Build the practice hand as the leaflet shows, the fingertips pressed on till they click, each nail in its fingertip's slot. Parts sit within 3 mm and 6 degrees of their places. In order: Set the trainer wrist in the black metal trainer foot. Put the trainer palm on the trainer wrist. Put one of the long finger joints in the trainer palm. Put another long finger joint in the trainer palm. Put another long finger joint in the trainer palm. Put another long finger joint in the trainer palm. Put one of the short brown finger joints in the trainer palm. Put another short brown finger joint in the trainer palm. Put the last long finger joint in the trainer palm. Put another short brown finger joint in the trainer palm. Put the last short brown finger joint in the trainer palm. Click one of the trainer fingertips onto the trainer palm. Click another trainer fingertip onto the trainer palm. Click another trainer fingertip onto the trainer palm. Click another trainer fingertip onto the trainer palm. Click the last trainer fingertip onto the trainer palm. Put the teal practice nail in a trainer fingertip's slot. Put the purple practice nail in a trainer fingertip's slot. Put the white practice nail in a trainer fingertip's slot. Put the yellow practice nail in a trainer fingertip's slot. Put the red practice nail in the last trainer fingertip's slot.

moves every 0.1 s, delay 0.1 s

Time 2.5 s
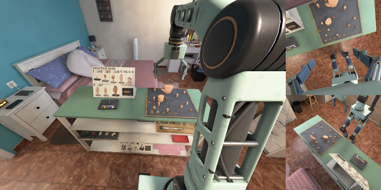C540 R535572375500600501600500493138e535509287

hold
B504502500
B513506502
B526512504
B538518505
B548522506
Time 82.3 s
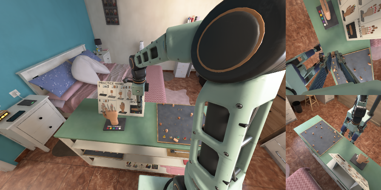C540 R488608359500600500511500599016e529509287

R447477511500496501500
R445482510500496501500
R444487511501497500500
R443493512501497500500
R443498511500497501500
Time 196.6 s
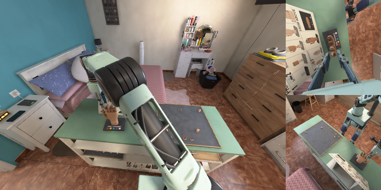C540 R433613368499600500498500400030e487531299

R509475499500501499500
R519483498500502499500
R534490498500505500500
R546496497499507500500
R553502495499507500500
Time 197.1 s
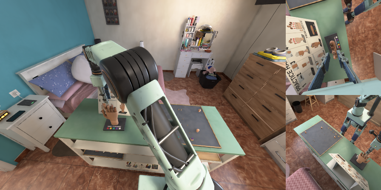C540 R447604367500600500491500400030e495522295

R556507495500507500500
R557512495500508499500
R556515495500508499500
R555518495500508499500
R555519494500508499500
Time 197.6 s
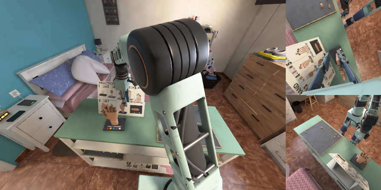C540 R477611364500600500477500403030e509513287

R555519495500507500500
R555520495500507500500
R554520495499508499500
R554520495499508499500
R554520495500507499500
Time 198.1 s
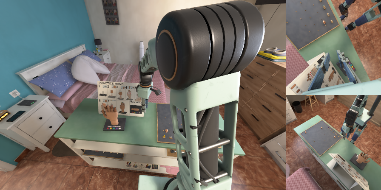C540 R508623362500600500463500407030e518510286

R555520494500507500500
R555519495500508500500
R554520495500508499500
R555520495500507499500
R554520495501507499500
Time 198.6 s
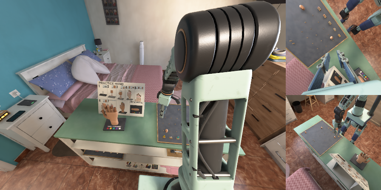C540 R538634359499600500451500413030e525511291

R555520495501508499500
R554520495500508500500
R554520495500508500500
R554520495500507499500
R554520494500507499500
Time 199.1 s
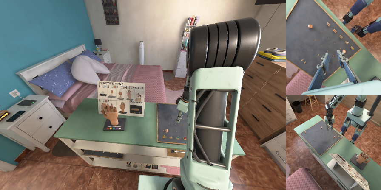C540 R568645356499600500438500421030e534516302

R555520495501507499500
R554520495501508499500
R552519495500507500500
R546517496500506500500
R538515496501505499500
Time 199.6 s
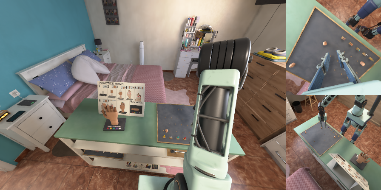C540 R597656354499600500428499430030e550525313

R525510497501504499500
R515505498
R507502500500501499500
R502501500
hold
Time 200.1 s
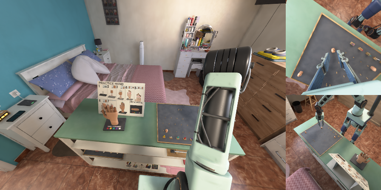C540 R605659353500600501425500433030e554528315

hold
hold
R500505500
R501512500
R501521500500500501500
R501526500
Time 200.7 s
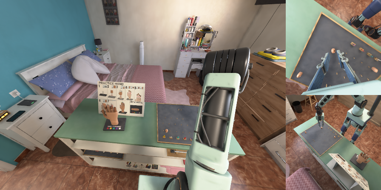C540 R605663353500600501425500433030e556531317

R500523500
R500518500
R500511500
R500505500500500500470
hold
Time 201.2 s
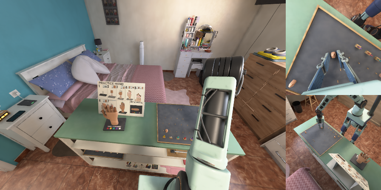C540 R605673353499600501425500433030e559536321

hold
hold
hold
hold
R500499500
R500493500
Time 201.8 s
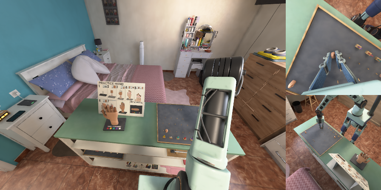C540 R605673353499600501425500433017e559536321

R500485500
R499477500
R497472501
R487470502500498500500
R475470503500496500500
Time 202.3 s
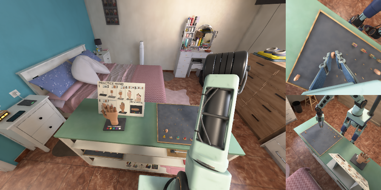C540 R604662353499600501426500433017e554528315

R461472503499494500500
R451474504499492500500
R446476506500491500500
R445477505500492501500
R446477505499492501500
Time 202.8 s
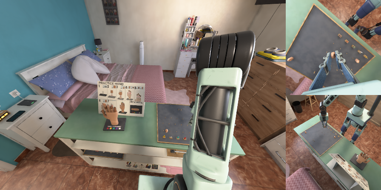C540 R580647356500600502435501424017e538517303

R445477506499491501500
R445477505499491501500
R445477506500491500500
R445477505500492500500
R445478505500492501500
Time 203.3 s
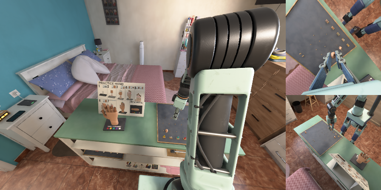C540 R549634358500600501449501414017e527510290

R445477506499491501500
R445477506499491501500
R446478505500492501500
R445478505500491501500
R444477506500491500500
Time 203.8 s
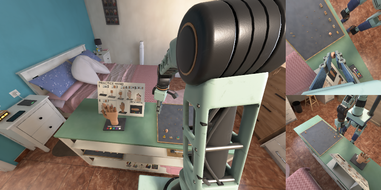C540 R519621361499600501463500407017e522508284

R444477506500491500500
R444478505500491501500
R446478505500492501500
R444479506500492501500
R443482506500492501500
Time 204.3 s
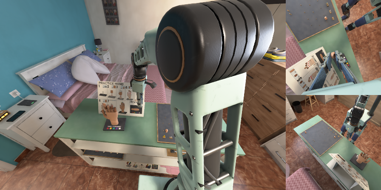C540 R488608363499600501479501402017e514511285

R443486506500492500500
R441489505500492500500
R441495505500493501500
R442499505500494501500
R448502505500495501500
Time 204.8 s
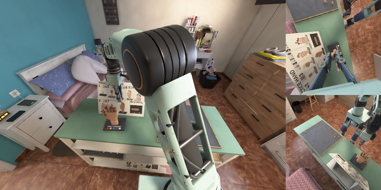C540 R456602366500600500494500400017e499519294

R458504504501496501500
R471504503501497501500
R482502502
R492501501
hold
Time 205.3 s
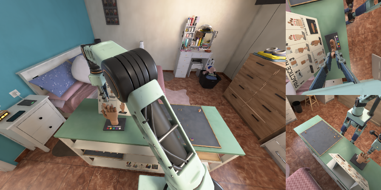C540 R438603368499600500499500400017e491527298

R500500500
hold
hold
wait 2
R500506500
R500512500
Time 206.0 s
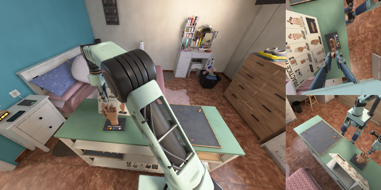C540 R438604368499600500499500400017e491527298

R499517500
R499519500
R500515501
R500509500
R500506500
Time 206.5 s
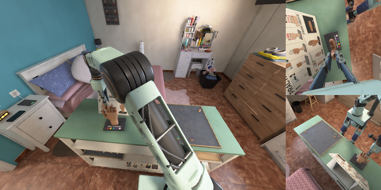C540 R438612368499600500499500400017e490528299

R500505500
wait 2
R500502500
hold
R500503500
R500506500
R500509500
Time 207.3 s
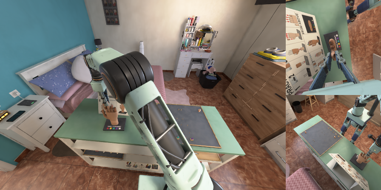C540 R438614368499600501499501400017e490528299

R500511500
R500513500
R500512500499500499500
hold
hold
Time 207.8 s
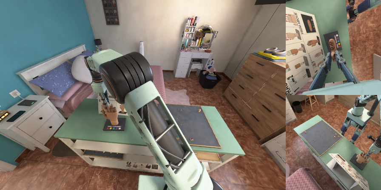C540 R437615368499600501499501400017e489528299

R500504500
R500501500499500500513
R500500500
hold
hold
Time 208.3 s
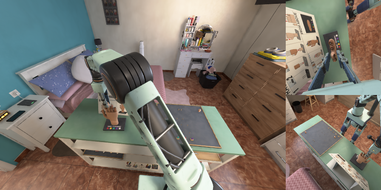C540 R438615368499600500499500400030e490528299

R500498501
R500492501
R501485500500500499500
R501477500
R502472500
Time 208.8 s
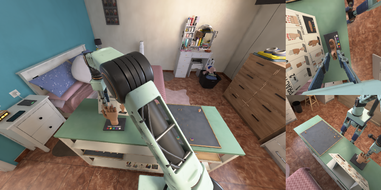C540 R438609368499600500499500400030e490528299

R511475502500503499500
R523482505500506499500
R537491508500509500500
R549499510500512500500
R556505511500514500500
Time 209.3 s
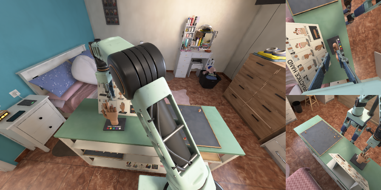C540 R454601371500600500486500401030e498522296

R558510511500514500500
R558514511500514500500
R557517511500514500500
R557519511500514499500
R557520511500513499500
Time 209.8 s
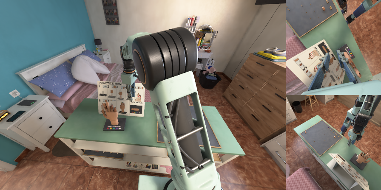C540 R486609377500600500459500409030e509517296

R557521511500513500500
R557521511500514500500
R556520510500514499500
R556520511500513499500
R556520511500513500500
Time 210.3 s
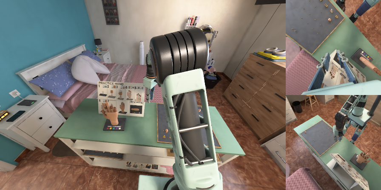C540 R517621384500600500438500422030e516519303

R558521511501514500500
R555521511501514500500
R556521510500514499500
R557521511500514499500
R558521511501514499500
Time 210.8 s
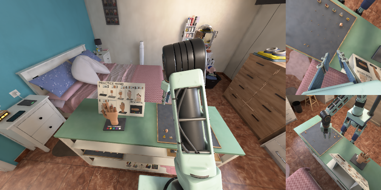C540 R549633390499600499419499442030e526526315

R556520511501513500500
R557521511501513500500
R557522511501514500500
R556521511501514499500
R556521511501514499500
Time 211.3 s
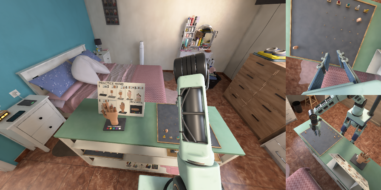C540 R583645397499600500406499467030e540539327

R556521511501513500500
R556521511501513500500
R556521511500514499500
R547518510501512499500
R539516508501510500500
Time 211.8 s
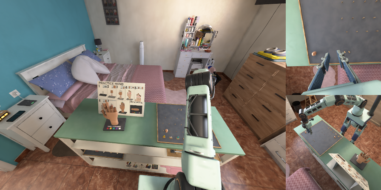C540 R610655402499600500401499489030e559560335

R528511506501507500500
R517507504501504499500
R507502503
hold
hold
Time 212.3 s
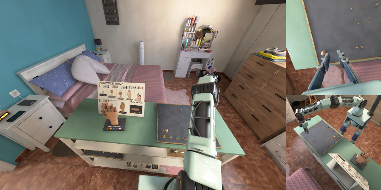C540 R618659404499600501400499497030e567569336

hold
B500498500
R500500500 B501491500
B502482500
B503476500
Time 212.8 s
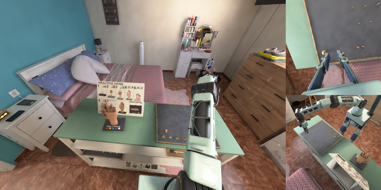C540 R619659404500600501400500497030e567569336

B503476500
B502479500
B501487499
hold
hold
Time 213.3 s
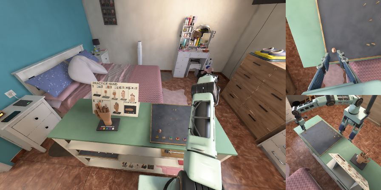C540 R618659404499600501400499497030e566569336

hold
hold
hold
hold
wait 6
R499506499
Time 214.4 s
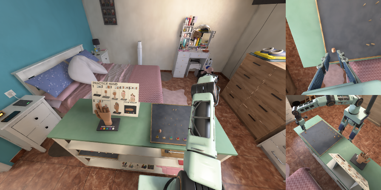C540 R618659404500600501400500497030e567569336

R499513499
R499521499
R499526498500501500500
R500524498
R500519500
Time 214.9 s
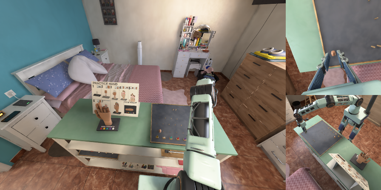C540 R618670403499600501400500497030e567573337

R500511501
R500505500500500500470
R500501500
hold
hold
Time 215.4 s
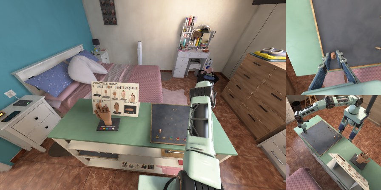C540 R618673404499600501400499497017e567575337

hold
hold
R500499500
R500493500
R500486500
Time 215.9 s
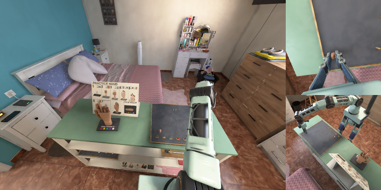C540 R618672404499600501400500497017e567575337

R500477500
R497473499500499500500
R488471498500497500500
R477473496499494500500
R464474494499491500500
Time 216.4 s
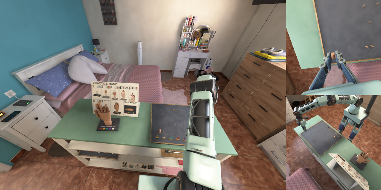C540 R613658403500600501400500493017e561562336

R453476491499488500500
R446478489500487500500
R446480489499487500500
R446481490499486501500
R446481490499486501500
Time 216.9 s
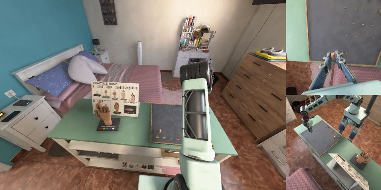C540 R585646397500600502405500468017e542541328

R445480490499486501500
R445480490499486500500
R445481490499486500500
R445481490499486500500
R446481490499487501500
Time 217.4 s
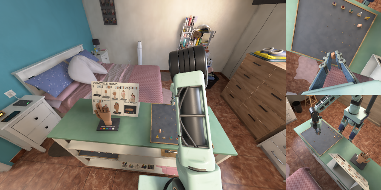C540 R554635391500600501417501444017e527527316

R445481491499487501500
R445481490499486500500
R445481490499486500500
R445480490500486500500
R446480490500486501500
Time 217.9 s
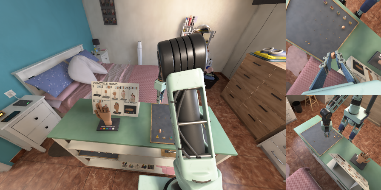C540 R524625385500600501434501425017e518520305

R444481490499486501500
R445482490499486500500
R444481490500486500500
R445481490500487501500
R445481490500487501500
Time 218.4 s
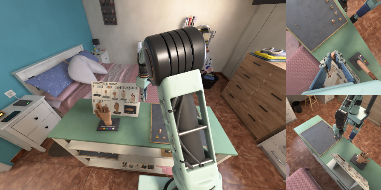C540 R494614379500600501456501410017e511517298

R445482490499486500500
R445483490499486500500
R443486490500487501500
R444490490500488501500
R442493489500488500500
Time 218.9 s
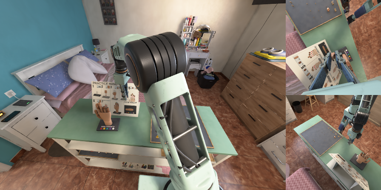C540 R463605374499600500481500402017e501520297

R443498490500489500500
R444502490500491501500
R451504491500493501500
R459505492500494501500
R472505494500496501500
